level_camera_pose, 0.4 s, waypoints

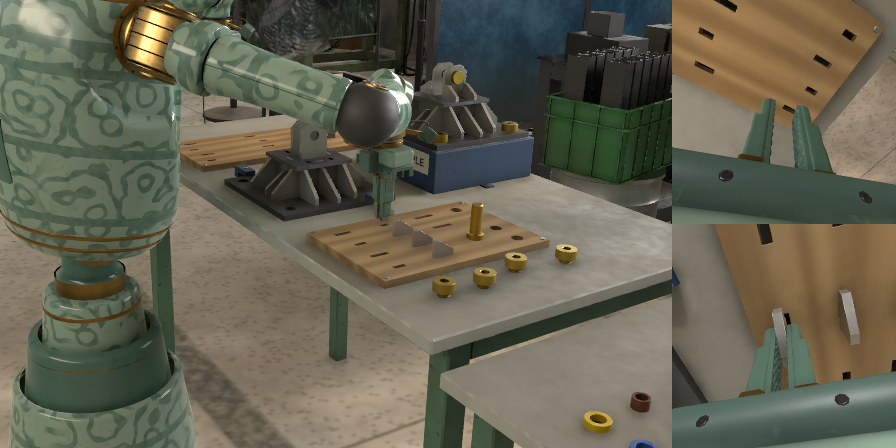R 97 510 1449, 0 100 0, 55 0 -84, 7. L -266 391 1950, -1 100 1, -66 0 -75, 18. Base. Camera 1376, 1 35 94, 100 -2 0
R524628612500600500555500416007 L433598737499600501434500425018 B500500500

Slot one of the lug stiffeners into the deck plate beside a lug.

R513608633500600500585500448000 L433598738
